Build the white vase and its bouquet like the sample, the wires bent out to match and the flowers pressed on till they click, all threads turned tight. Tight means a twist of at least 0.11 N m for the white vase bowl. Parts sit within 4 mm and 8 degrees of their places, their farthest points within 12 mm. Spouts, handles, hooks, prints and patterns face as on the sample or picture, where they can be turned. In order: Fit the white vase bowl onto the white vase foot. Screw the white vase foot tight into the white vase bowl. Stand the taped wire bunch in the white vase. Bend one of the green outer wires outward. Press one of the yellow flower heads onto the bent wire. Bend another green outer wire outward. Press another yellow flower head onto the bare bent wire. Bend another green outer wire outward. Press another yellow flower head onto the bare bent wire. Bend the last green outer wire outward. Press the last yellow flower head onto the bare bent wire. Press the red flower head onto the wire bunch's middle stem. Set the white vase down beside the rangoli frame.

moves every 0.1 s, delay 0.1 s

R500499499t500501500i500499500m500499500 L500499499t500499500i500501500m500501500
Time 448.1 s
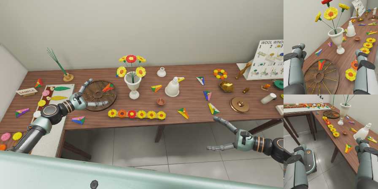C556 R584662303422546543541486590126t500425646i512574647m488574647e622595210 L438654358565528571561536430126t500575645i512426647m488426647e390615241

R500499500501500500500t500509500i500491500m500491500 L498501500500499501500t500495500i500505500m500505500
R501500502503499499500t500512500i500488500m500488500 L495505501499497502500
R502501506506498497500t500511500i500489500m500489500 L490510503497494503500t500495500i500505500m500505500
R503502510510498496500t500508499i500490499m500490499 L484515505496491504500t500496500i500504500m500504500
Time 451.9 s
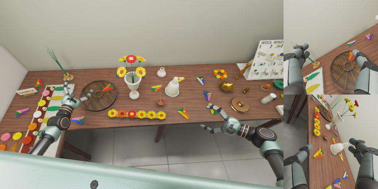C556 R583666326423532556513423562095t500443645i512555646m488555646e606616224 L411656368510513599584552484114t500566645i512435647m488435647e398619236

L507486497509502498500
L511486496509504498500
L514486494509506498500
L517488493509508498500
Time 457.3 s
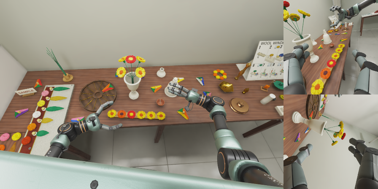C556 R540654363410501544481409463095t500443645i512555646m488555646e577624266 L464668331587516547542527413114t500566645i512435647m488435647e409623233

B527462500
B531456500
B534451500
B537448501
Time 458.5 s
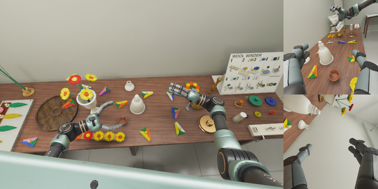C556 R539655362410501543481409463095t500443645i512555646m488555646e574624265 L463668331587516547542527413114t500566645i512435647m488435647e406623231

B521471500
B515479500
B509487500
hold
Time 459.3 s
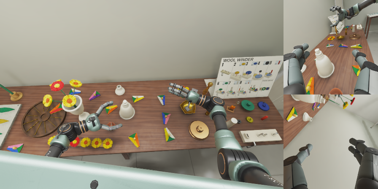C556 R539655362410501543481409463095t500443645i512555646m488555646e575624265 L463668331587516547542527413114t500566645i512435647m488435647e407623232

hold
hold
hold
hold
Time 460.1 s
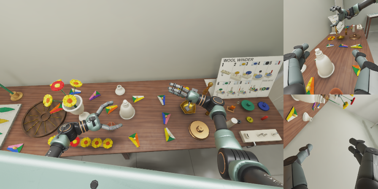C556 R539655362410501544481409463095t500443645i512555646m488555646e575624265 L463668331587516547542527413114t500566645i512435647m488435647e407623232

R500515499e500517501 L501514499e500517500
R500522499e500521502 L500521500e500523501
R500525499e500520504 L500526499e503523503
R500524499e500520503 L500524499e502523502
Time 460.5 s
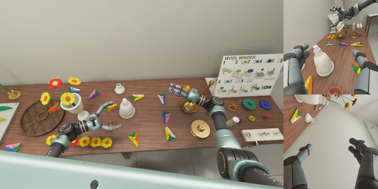C556 R539655362410501543481409463095t500443645i512555646m488555646e575624266 L463669331587516547542527413114t500566645i512435647m488435647e407624232

R500521499e500520502 L500521499e501521501
R500519499e500520501 L500519499e500521501
R500519499e500520501 L500520499e500521501
R500518499e500521500 L500519499e500521500
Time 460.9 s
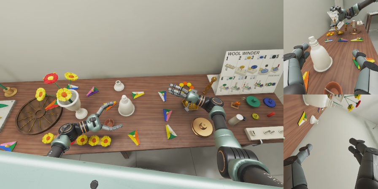C556 R539657362410501543481409463095t500443645i512555646m488555646e575623266 L463670331587516547542527413114t500566645i512435647m488435647e408624232

R500519499e500520501 L500519499e500521500
R501518499e500521500 L500517499e499520500
R501511499e501520497 L500511499e497517499
R500504499e500512497 L500504499
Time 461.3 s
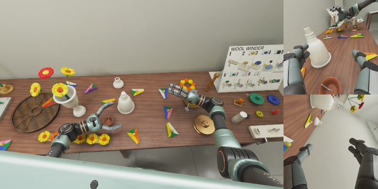C556 R539656362410501543481409463095t500443645i512555646m488555646e575623266 L463669331587516547542527413114t500566645i512435647m488435647e408624232

hold
hold
hold
hold
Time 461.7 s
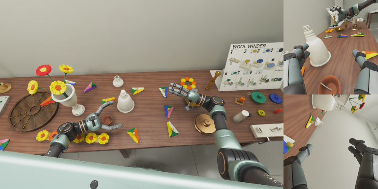C556 R539655362410501544481409463095t500443645i512555646m488555646e575624265 L463668331587516547542527413114t500566645i512435647m488435647e407623232

R496499501500501501500 L501500502500498500500
R491498504500502502500 L501499504499496499500
R483498507499503503500 L502499507498492498500
R475498510499504504500 L503500510497489497500
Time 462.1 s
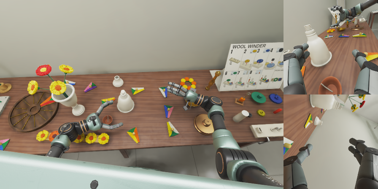C556 R537654364411499545482409464095t500443645i512555646m488555646e574624265 L463668332585516550546526415114t500566645i512435647m488435647e408624232

R467499513498506506500 L504502512496485496500
R463501514497507507500 L504503513495483495500
R464502512496507507500 L504504512494481495500
R470503508496506505500 L503506509493481495500
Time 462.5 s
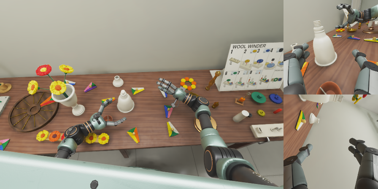C556 R523654370415493553488406468095t500443645i512555646m488555646e565624267 L465669338573515567565517426114t500566645i512435647m488435647e414625228

R479503504497504504500 L503508505492481496500
R487502501498503502500 L502510502492482496500
R494501500 L502510500494485497500
L502509499495488497500
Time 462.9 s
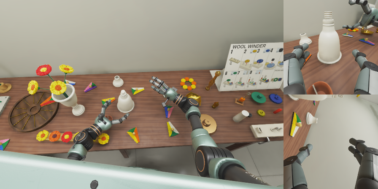C556 R515656372419492558491404473095t500443645i512555646m488555646e558625267 L465673341554519582583505445114t500566645i512435647m488435647e424627223

R500499500 L501506498496491498500
L501504498497494499500
hold
hold
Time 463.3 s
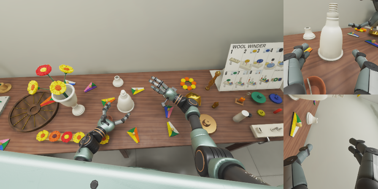C556 R514656372419492558490404473095t500443645i512555646m488555646e557625267 L465676341544522587589500455114t500566645i512435647m488435647e431627220

hold
L501500502
L504501506
R500499499500500501500 L507502512
L510503518
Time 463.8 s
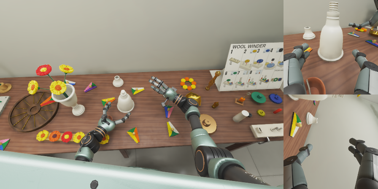C556 R514656372419492558490404473095t500443645i512555646m488555646e557625268 L466676342544522587589500454114t500566645i512435647m488435647e432627221

L512505523
L513506525
L514506525
L514506525
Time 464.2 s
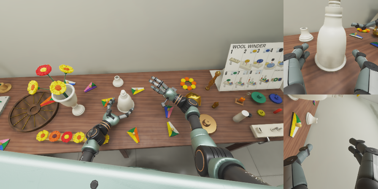C556 R514656372419491558491404473095t500443645i512555646m488555646e557625268 L471678352544522587589500454114t500566645i512435647m488435647e437630230

L513505524
L511504520
L508503514
L505502508
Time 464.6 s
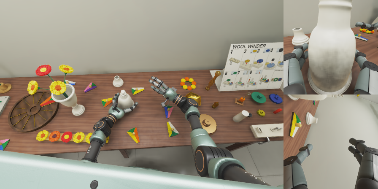C556 R514656372419491558491404473095t500443645i512555646m488555646e557625267 L476681362544522587589500454114t500566645i512435647m488435647e441632241

hold
hold
hold
Lt500493500i500505500m500505500
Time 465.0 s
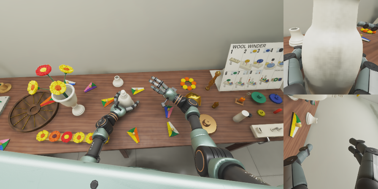C556 R514656372419491558491404473095t500443645i512555646m488555646e557625267 L478682364544522587589500454114t500566645i512435647m488435647e442632243

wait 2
Li500505500m500505500
Li500505500m500505500
Lt500499500i500505500m500505500
Lt500498500i500505500m500505500
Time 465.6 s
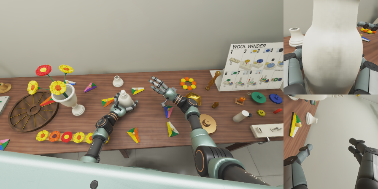C556 R514656372419491558491404473095t500443645i512555646m488555646e557625267 L477682364544522587589500454100t500559645i512442647m488442647e442632243

Lt500497500i500505500m500505500
L500499500t500497500i500505500m500505500
Lt500496500i500505500m500505500
Lt500496500i500505500m500505500
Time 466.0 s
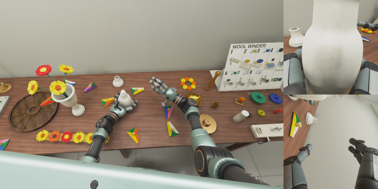C556 R514656372419491558491404473095t500443645i512555646m488555646e557625267 L477682364544522587589500454091t500557645i512448647m488448647e442632243

Lt500496500i500505500m500505500
Lt500496500i500505500m500505500
Lt500496500i500505500m500505500
Lt500496500i500505500m500505500
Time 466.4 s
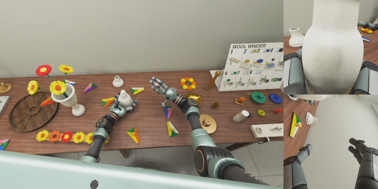C556 R514656372419491558491404473095t500443645i512555646m488555646e557625267 L477682364544522587589500454081t500552645i512454647m488454647e442632243

Lt500496500i500505500m500505500
Lt500496500i500505500m500505500
Lt500496500i500505500m500505500
Lt500496500i500505500m500505500
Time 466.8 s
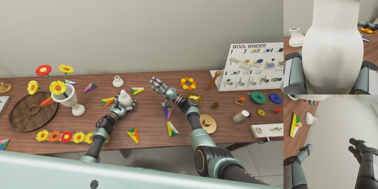C556 R514656372419491558491404473095t500443645i512555646m488555646e557625267 L477682364544522587589500454071t500547645i512459647m488459647e442632243

Lt500496500i500505500m500505500
Lt500495500i500505500m500505500
Lt500501500i500505500m500501500
Lt500494500m500504500
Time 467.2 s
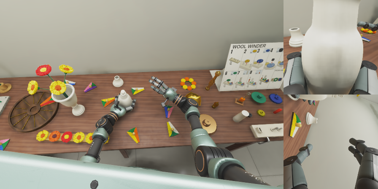C556 R514656372419491558491404473095t500443645i512555646m488555646e557625267 L477682364544522587589500454063t500544645i512464647m488464647e442632243

Lt500481498i500512498m500514498
Lt500467493i500520495m500523495
Lt500466491i500522494m500527493
L500498499t500466489i500521494m500531491
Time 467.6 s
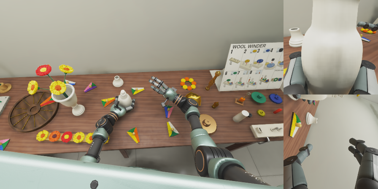C556 R514656372419491558491404473095t500443645i512555646m488555646e557625267 L477682364544522587589500454050t500537644i512473644m488466646e442632243

L500495499t500469491i500518496
L500490499
L500485499
L500480501502500502500
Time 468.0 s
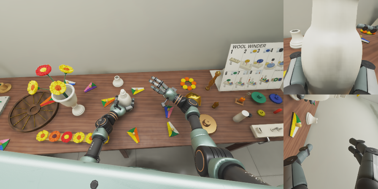C556 R514656372419491558491404473095t500443645i512555646m488555646e557625267 L477679364544522587589500454046t500535643i512475644m488468645e442632242

L500476504506501505500
L501472508510502510500
L501471511515502515500
L500471515519501519500
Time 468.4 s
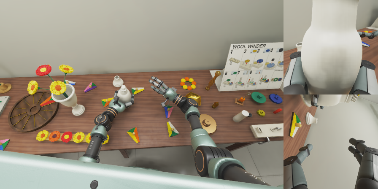C556 R514656372419491558491404473095t500443645i512555646m488555646e557625267 L478669367544518588587514454046t500535643i512475644m488468645e442632241

L499473518521501522500
L498474520522500524500
L496476519522497524500
L494476518521495525500
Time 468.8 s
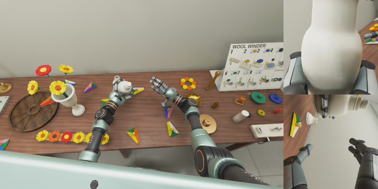C556 R514656372419491558491404473095t500443645i512555646m488555646e557625267 L477658375541504591576554464046t500535643i512475644m488468645e443632245

L492477518520494526500
L491478517519493526500
L489479517517491526500i500516498
L487480518516488527500
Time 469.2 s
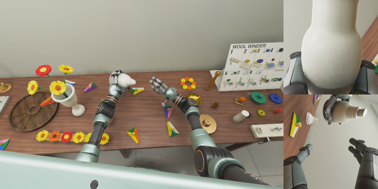C556 R514656372419491558491404473095t500443645i512555646m488555646e557625267 L473648383533491594552585490046t500535643i512475644m488468645e444632251

L486482517514487526500
L486483517513487527500
L484483516511485528500
L483486516508484527500
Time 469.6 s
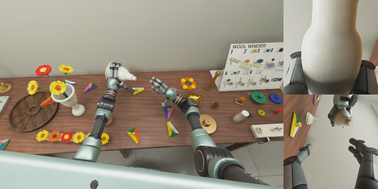C556 R514656372419491558491404473095t500443645i512555646m488555646e557625267 L467641391521481596515598516047t500535643i512475644m488468645e445631257

L483487516507483528500
L483490515504484529500
L482491515502483529500
L482493514500483528500
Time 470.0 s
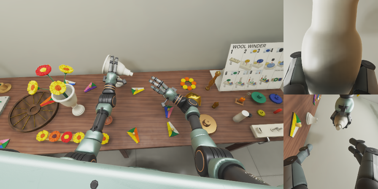C556 R514656372419491558491404473095t500443645i512555646m488555646e557625267 L459636398506479598471593522047t500535643i512475644m488468645e446630263

L483495514498484528500
L484497514496485527500
L484499513494485528500
L485500513492485528500
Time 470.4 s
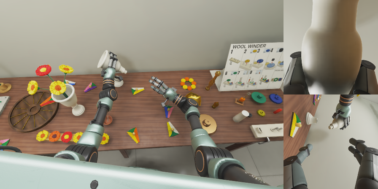C556 R514656372419491558491404473095t500443645i512555646m488555646e557625267 L451635405491481598433574508046t500535643i512475644m488468645e446629269

L487504512491487527500
L488506511490488525500
L490510508491491520500
L494513505494494514500
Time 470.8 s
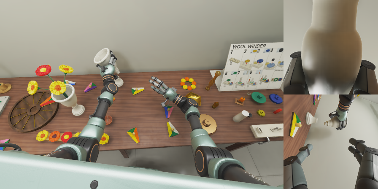C556 R514656372419491558491404473095t500443645i512555646m488555646e557625267 L446637410479488597411544486046t500535643i512475644m488468645e447627275

L496514503496496509500
L498513501498498504500
L500509499
L500506498
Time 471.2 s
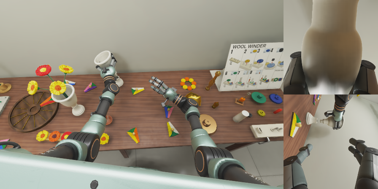C556 R514656372419491558491404473095t500443645i512555646m488555646e557625267 L444644411476491597408533480046t500535643i512475644m488468645e447625279

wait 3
L500499499
hold
hold
L502499499500500502500
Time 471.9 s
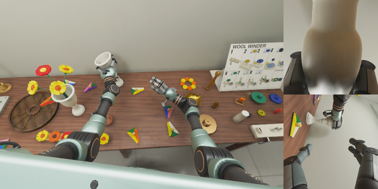C556 R514656372419491558491404473095t500443645i512555646m488555646e557625267 L444645411476491597408533480046t500535643i512475644m488468645e447625280

L505499499500500504500
L508500498501500506500
L509501498502499508500
L508501498501499507500
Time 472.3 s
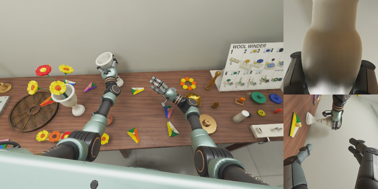C556 R514656372419491558491404473095t500443645i512555646m488555646e557625267 L446645411476489597406528480046t500535643i512475644m488468645e448624280

L507502499501500505500
L504502499501500503500
L501502499500500502500
L501502498500500502500
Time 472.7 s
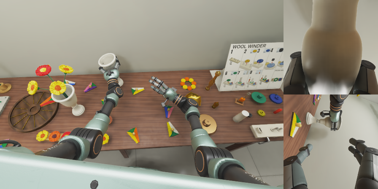C556 R514656372419491558491404473095t500443645i512555646m488555646e557625267 L449646411476485596404521480046t500535643i512475644m488468645e450623283

L503502498500500503500
L505501498501500504500
L507501498501500506500
L510499497502500509500
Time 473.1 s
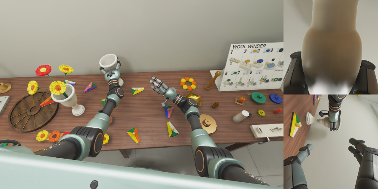C556 R514656372419491558491404473095t500443645i512555646m488555646e557625267 L450648411477484596404517480046t500535643i512475644m488468645e451622284

L512500496502500512500
L511499496502500511500
L509498497502500509500
L505497498501500506500
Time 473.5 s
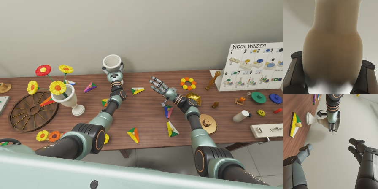C556 R514656372419491558491404473095t500443645i512555646m488555646e557625267 L455648410480478596402503480045t500534643i512476644m488469645e452621286

hold
hold
hold
hold
hold
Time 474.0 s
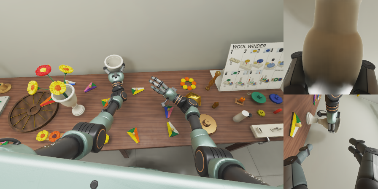C556 R514656372419491558491404473095t500443645i512555646m488555646e557625267 L456647410481477595402498480045t500534643i512476644m488469645e453621286

L499498498
L499497498
L499497499501500501500
hold
hold
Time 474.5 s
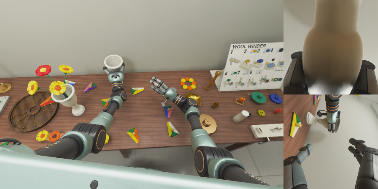C556 R514656372419491558491404473095t500443645i512555646m488555646e557625267 L456647409481476595402498480045t500534643i512476644m488469645e453621286

hold
L500499498i500514498m500529491
L500500498500501500500
L501501499500504500500
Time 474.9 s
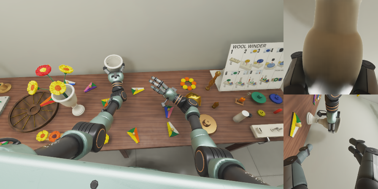C556 R514656372419491558491404473095t500443645i512555646m488555646e557625267 L456647410481475595402498480045t500534643i512476645m488469645e452620287

L501502499499508500500
L502503498499512500500
L503502498500515500500
L503502498500517500500
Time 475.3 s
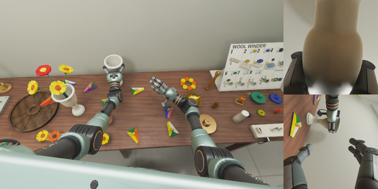C556 R514656372419491558491404473095t500443645i512555646m488555646e557625267 L457647410493476597400498493045t500534643i512476645m488469645e450622285

L503502497500518500500
L503502497500518500500
L503502497500517500500
L503502497500517500500
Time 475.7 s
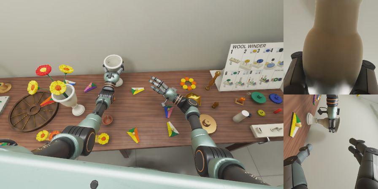C556 R514656372419491558491404473095t500443645i512555646m488555646e557625267 L459647410518476595402498518045t500534643i512476645m488469645e443623284

L504502497500516500500
L503502497500513500500
L502502496500510500500
hold
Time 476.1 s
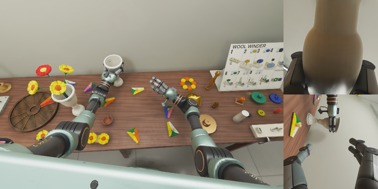C556 R514656372419491558491404473095t500443645i512555646m488555646e557625267 L461648410537476590407498537045t500534643i512476645m488469645e438621288

hold
L500502497
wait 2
L500500497
L500496497
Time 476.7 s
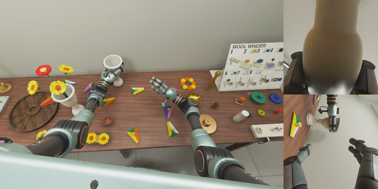C556 R514656372419491558491404473095t500443645i512555646m488555646e557625267 L461648410539476589408498540045t500534643i512476645m488469645e437620289

L500490497
L500482498
L502476498
R500496499501500499500 L504473498500501498500
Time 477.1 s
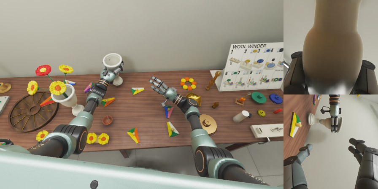C556 R514656372419491558491404473095t500443645i512555646m488555646e557625267 L461643409539476589408498540045t500534643i512476645m488469645e436622285

R498492501504501498500 L509473498499503494500
R497486502506502497500 L513476499498504490500
R496479503509503496500 L519482499496505487500
R496472503513504494500 L525484498495507483500
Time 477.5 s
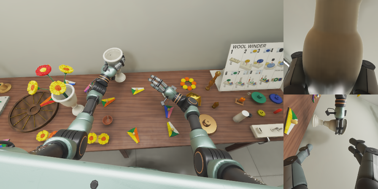C556 R513652373420490559487406467095t500443645i512555646m488555646e556625266 L465634409540474588410509544045t500534643i512476645m488469645e436624281

R499469502517506493500 L529487497495509480500
R504469498518507492500 L529489497494510478500
R511478492516507492500 L527492497493510478500
R518488486514506493500 L526494497492510478500
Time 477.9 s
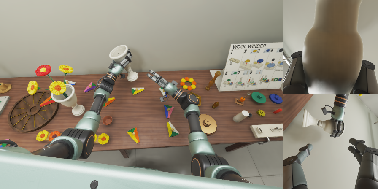C556 R514640374424485563474418448095t500443646i512555646m488555646e554627261 L477629408543469585424538552045t500534643i512476645m488469645e442624282

R525500481511505495500 L524494496491510478500
R528510479508503497500 L521496496491510479500
R526516480504502498500 L519498496491511479500
R521517483 L517500496491511479500
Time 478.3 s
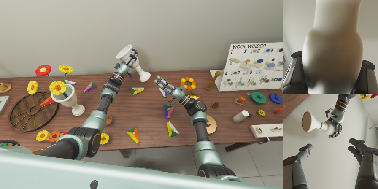C556 R524641366426481565465429439095t500443646i512555646m488556646e558630253 L486628407545466582448565556045t500534643i512476645m488469645e448623283

R514513488 L514502496489510479500
R507509494 L511503496489510479500
R500503500 L508505496489510480500
R495500503 L506507496489510481500
